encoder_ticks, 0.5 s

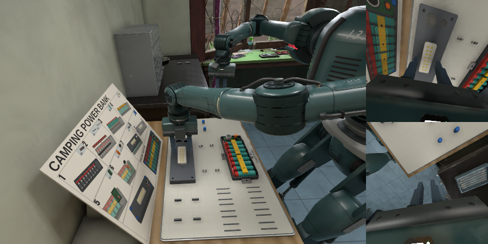R joints 100 76 -105 126 -91 85 -24, 352 -313 138, 0 0 -100, 96 -28 0, 18. L joints 84 3 -99 57 -90 79 -35, 543 -7 58, 0 -1 -100, -100 0 0, 42. Torso joints 347. Base. Camera 530 539 499, 0 -86 -52, -100 3 -5
3188,2917,857,3481,1011,3011,1772,18,3000,2078,921,2696,1025,2941,1646,42,347,0,0,2048

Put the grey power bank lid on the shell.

3187,2917,856,3481,1011,3011,1772,18,2989,2069,913,2681,1017,2932,1640,42,347,0,0,2048
